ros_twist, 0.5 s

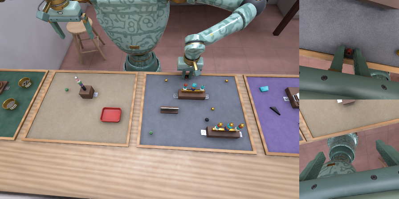R 373 -175 258, 0 0 -100, 0 -100 0, 110. L 379 296 13, -1 0 -100, -1 -100 0, 21. Base. Camera 881 168 657, -49 -7 -87, -6 100 -5

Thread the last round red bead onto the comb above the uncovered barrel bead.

right_twist: {linear: {x: 0.000, y: 0.000, z: 0.000}, angular: {x: 0.00, y: 0.00, z: 0.00}}
right_gripper: {position: 0.110}
left_twist: {linear: {x: 0.004, y: 0.002, z: 0.026}, angular: {x: 0.00, y: 0.00, z: 0.00}}
left_gripper: {position: 0.000}
cmd_vel: {linear: {x: 0.000, y: 0.000}, angular: {z: 0.000}}
